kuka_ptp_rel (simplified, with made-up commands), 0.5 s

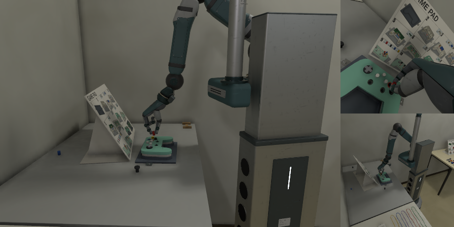R joints -72 42 129 -22 1, 179 424 865, -4 -9 -100, 32 94 -10, 1, tips 16 36 124, 16 58 125, 6 46 62. Torso joints 717. Base. Camera -815 529 1178, 96 -17 -23, -18 -98 -1

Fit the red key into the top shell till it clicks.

PTP_REL {A1 0.04, A2 2.26, A3 -2.52, A4 0.75, A5 -0.08}
GRIP(0.0)
